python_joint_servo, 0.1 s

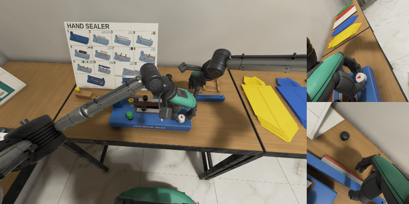R joints 106 40 -116 96 64 -52 66, 573 -142 50, -14 -1 -99, 99 5 -14, 55, tips 15 12 124, 24 82 125, 7 82 125, -10 40 66, -22 40 59. L joints 53 23 -58 109 60 -72 -11, 413 -75 76, -1 -2 -100, -21 98 -2, 20, tips 15 -28 124, 24 -64 125, 6 -64 125, -10 -43 56, -22 -42 51. Torso joints 213. Base. Head 4 43. Camera 152 6 494, 61 6 -79, 8 -100 -1
right.servo_j([1.843, 0.707, -2.026, 1.684, 1.113, -0.910, 1.157])
right.gripper.move(0.055)
right.move_thumb(0.015, 0.012, 0.124)
right.move_index(0.024, 0.082, 0.125)
right.move_middle(0.007, 0.082, 0.125)
right.move_ring(-0.010, 0.040, 0.066)
right.move_little(-0.022, 0.040, 0.059)
left.servo_j([0.930, 0.409, -1.013, 1.896, 1.047, -1.258, -0.197])
left.gripper.move(0.020)
left.move_thumb(0.015, -0.028, 0.124)
left.move_index(0.024, -0.064, 0.125)
left.move_middle(0.006, -0.064, 0.125)
left.move_ring(-0.010, -0.043, 0.056)
left.move_little(-0.022, -0.042, 0.051)
torso.move(0.213)
base.move(0.000, 0.000, 0.000)
head.move(0.077, 0.746)

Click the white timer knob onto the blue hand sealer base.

right.servo_j([1.843, 0.706, -2.026, 1.683, 1.113, -0.911, 1.156])
right.gripper.move(0.056)
right.move_middle(0.007, 0.083, 0.125)
right.move_little(-0.021, 0.040, 0.059)
left.servo_j([0.924, 0.409, -1.016, 1.890, 1.044, -1.251, -0.203])
left.gripper.move(0.006)
left.move_thumb(0.017, -0.045, 0.119)
left.move_index(0.023, -0.054, 0.122)
left.move_middle(0.006, -0.056, 0.122)
left.move_little(-0.021, -0.041, 0.051)
